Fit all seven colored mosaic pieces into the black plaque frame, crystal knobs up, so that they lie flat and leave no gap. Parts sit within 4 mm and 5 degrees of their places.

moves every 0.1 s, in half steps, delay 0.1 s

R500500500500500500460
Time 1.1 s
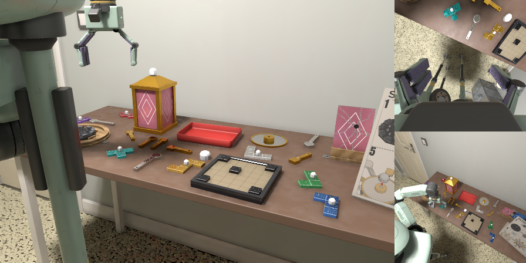C520 R443530468500600500600500496120e360505463

R498512508500500500460
R496534519500500500460
R492564536500500500460
R488588551500500500460
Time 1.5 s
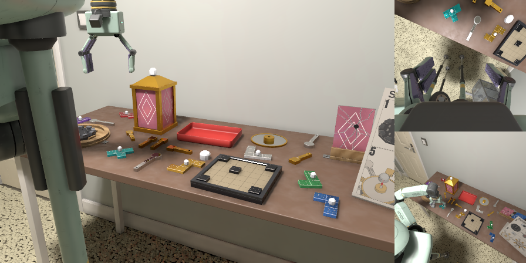C520 R442537471500600500600500496096e359510465

R486606562500500500460e472562516
R485612565500500500460
R487612564502498499460
R488610563502498499460e478542500
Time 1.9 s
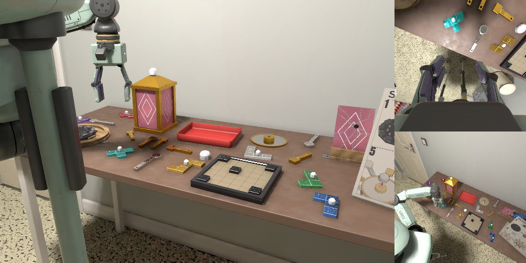C520 R440559484500600499600500497060e354523469

R485612565502500499467e480524491
R485608565503500501500
R483608566
R487604564
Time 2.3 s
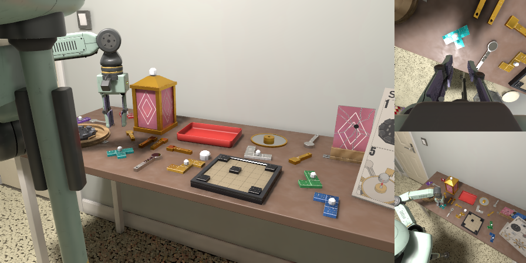C520 R436583498500600499600500497027e351531470

R487586556502498499500
R491558542
R495532525
R498514511
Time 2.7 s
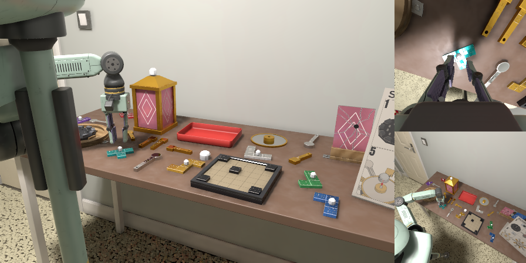C520 R434597507500600499600500498027e351539472

hold
hold
hold
R498502501
R497524502
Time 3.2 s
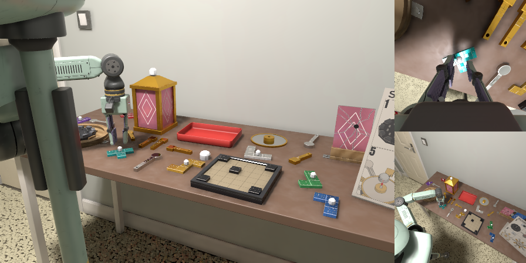C520 R434597507500600500600500498027e351539471

R498544504
R499542503
R500522500
hold
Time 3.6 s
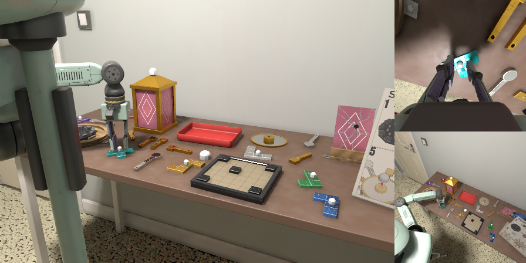C520 R434604508500600500600500498027e351542472

hold
R498500501
hold
R500500500500500500473
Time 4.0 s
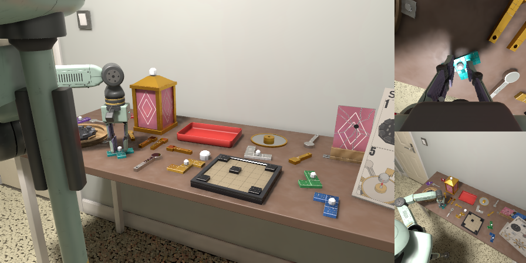C520 R434605508500600500600500498027e351543472

hold
hold
hold
hold
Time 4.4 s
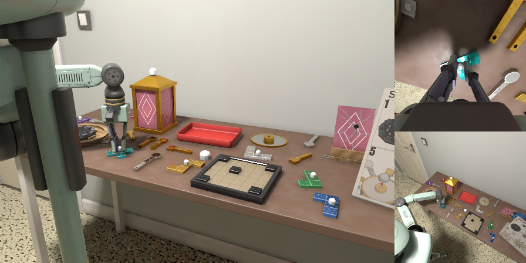C520 R434605508500600500600500498013e351542472

hold
hold
hold
R500496500
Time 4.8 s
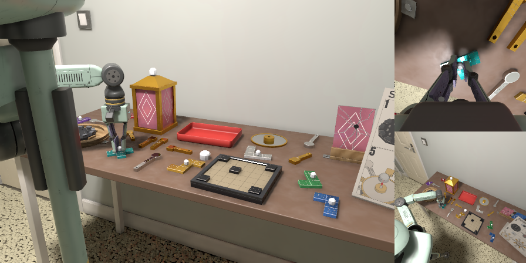C520 R434605508500600500600500498012e351542472

R500472500
R504446499
R529438490500494500500
R561446477500486500500
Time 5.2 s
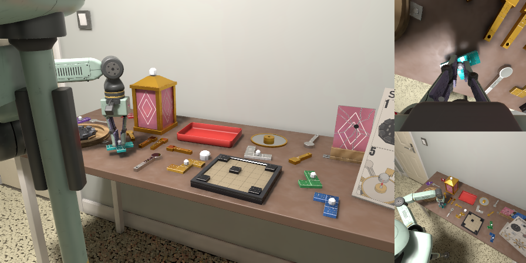C520 R436596507500600500600500499012e352538472

R594458465500482500500
R611472458500480500500
R619488456500478500500
R621498454499478498500
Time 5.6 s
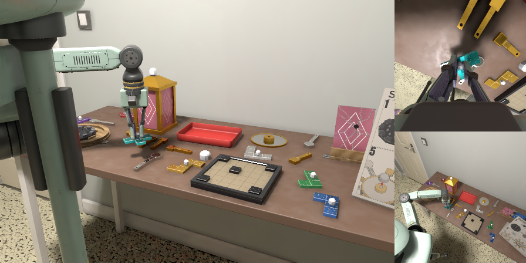C520 R458589499499600501599501514012e369531482

R622500456499478498500
R624500455499478498500
R621500455500478500500
R622500453501476497500
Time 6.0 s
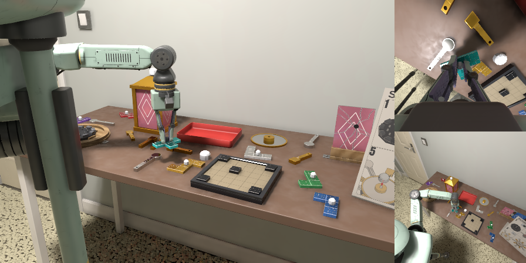C520 R483590489499600500596501529012e393528490

R621500455501478497500
R620500457501478497500
R622500456500478500500
R622500456500478500500
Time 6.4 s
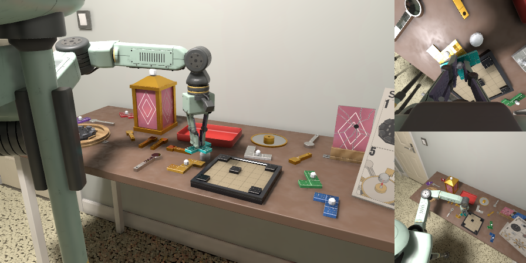C520 R509589480499600500589501545012e419526491

R619500456502478499500
R619500456501478497500
R616506458501478497500
R605512463501480497500
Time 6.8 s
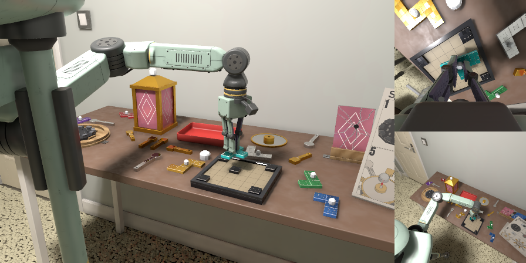C520 R533590471499600500581501558012e444527485

R584518471502484499500
R557518482502490499500
R526512492
hold
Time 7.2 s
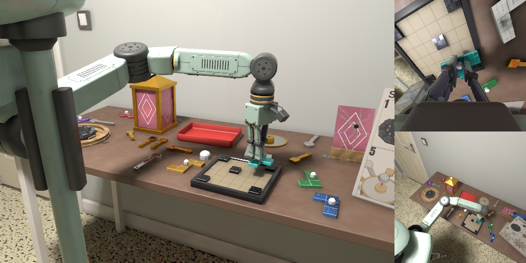C520 R546593466499600500576500565012e457530479

R499502503
hold
hold
hold
R497516499500498500500
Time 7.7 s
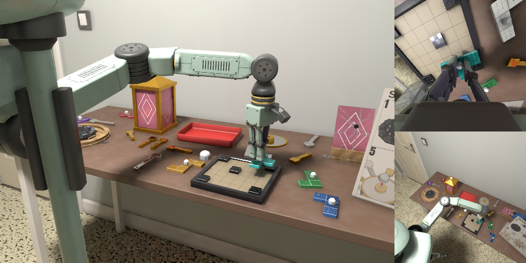C520 R546593466500600500576500565012e457530479

R496532498
R496536498
R499526498
R503518501
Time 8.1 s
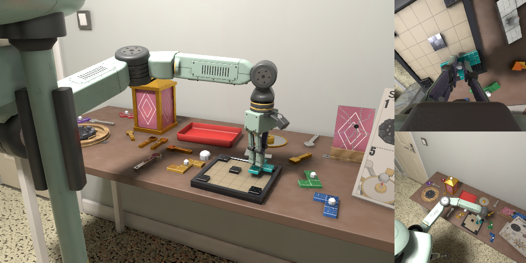C520 R546599466500600500576500565012e457533480

R504512502
R503506501
hold
hold
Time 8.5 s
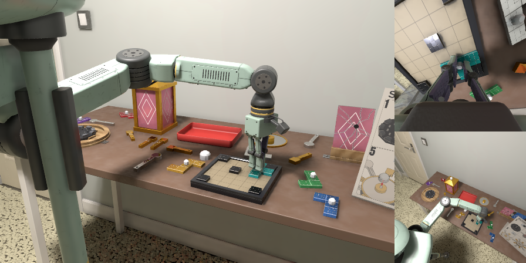C520 R546601466500600500576500565012e457534480

R500500500500500500514
hold
hold
hold
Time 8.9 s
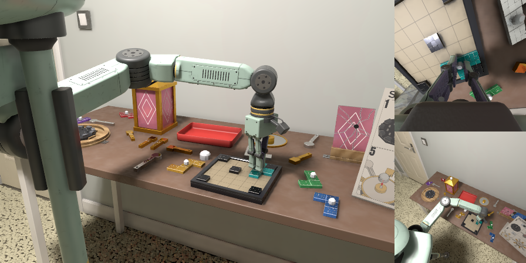C520 R546601466500600501576500565020e457534480

hold
hold
R500486500
R500458500
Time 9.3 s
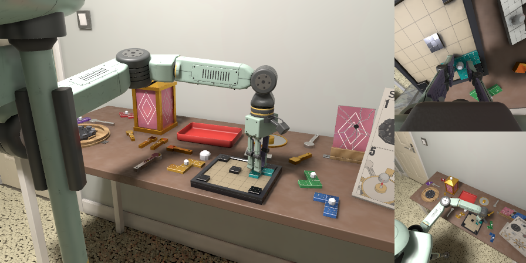C520 R546600466500600500576500565027e457533480

R480444506
R442450517
R406470528
R385482532
